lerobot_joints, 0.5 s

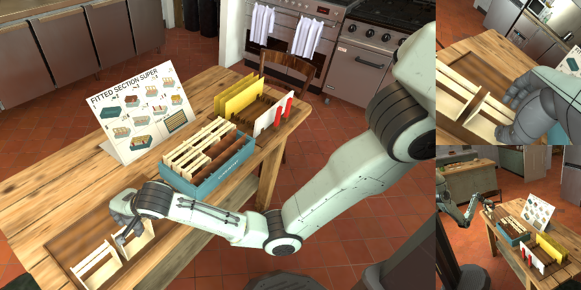R joints -73 18 105 -24 -92 34, 317 532 123, 2 1 -100, 86 52 2, 44, tips 20 24 149, 31 88 150, 8 87 150, -13 49 80. Torso joints 617. Base. Camera -170 447 871, 68 -25 -69, -32 -95 2
{"j1.pos": -73.0, "j2.pos": 18.0, "j3.pos": 104.8, "j4.pos": -24.4, "j5.pos": -92.1, "j6.pos": 34.3, "grip.pos": 38, "thumb_x.pos": 19.5, "thumb_y.pos": 24.3, "thumb_z.pos": 148.6, "index_x.pos": 31.1, "index_y.pos": 87.9, "index_z.pos": 150.3, "middle_x.pos": 7.8, "middle_y.pos": 87.5, "middle_z.pos": 150.3, "ring_x.pos": -13.2, "ring_y.pos": 48.7, "ring_z.pos": 79.5, "t1.pos": 617.0, "forward.pos": 0.0, "left.pos": 0.0, "turn_left.pos": 0.0}

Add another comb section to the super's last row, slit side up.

{"j1.pos": -73.0, "j2.pos": 18.0, "j3.pos": 104.9, "j4.pos": -24.4, "j5.pos": -92.1, "j6.pos": 34.2, "grip.pos": 23, "thumb_x.pos": 19.7, "thumb_y.pos": 33.7, "thumb_z.pos": 148.6, "index_x.pos": 31.1, "index_y.pos": 78.1, "index_z.pos": 150.3, "middle_x.pos": 7.8, "middle_y.pos": 78.2, "middle_z.pos": 150.3, "ring_x.pos": -13.2, "ring_y.pos": 48.8, "ring_z.pos": 79.0, "t1.pos": 617.0, "forward.pos": 0.0, "left.pos": 0.0, "turn_left.pos": 0.0}
